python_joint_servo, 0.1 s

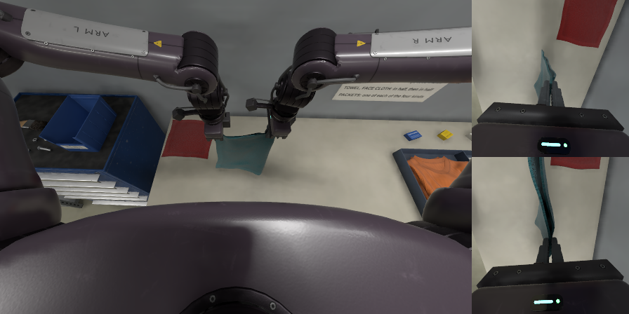R joints 112 39 -111 120 -70 4 -102, 437 -114 335, 14 8 -99, 99 3 14, 5. L joints 112 25 -109 116 -71 5 90, 431 58 334, 15 -2 -99, 99 3 15, 4. Torso joints 913. Base. Head 0 63. Camera 120 0 783, 45 0 -89, 0 -100 0
right.servo_j([1.958, 0.688, -1.934, 2.091, -1.215, 0.074, -1.784])
right.gripper.move(0.005)
left.servo_j([1.956, 0.443, -1.911, 2.017, -1.242, 0.088, 1.579])
left.gripper.move(0.004)
torso.move(0.913)
base.move(0.000, 0.000, 0.000)
head.move(-0.001, 1.100)

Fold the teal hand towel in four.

right.servo_j([1.971, 0.724, -1.939, 2.101, -1.221, 0.077, -1.811])
right.gripper.move(0.004)
left.servo_j([1.994, 0.398, -1.938, 2.001, -1.208, 0.116, 1.606])
left.gripper.move(0.000)
head.move(0.001, 1.099)
